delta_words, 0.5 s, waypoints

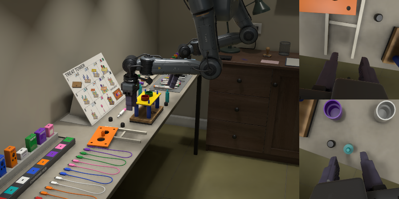R 125 820 2263, -33 94 -6, -19 0 98, 40. L -84 775 1839, 0 100 0, 33 0 95, 40. Base. Camera 926, 0 37 93, 100 0 0

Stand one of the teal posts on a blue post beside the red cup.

R left 21 down 60 near 5 tipright 1 L right 0 tipaway 0 B500500500
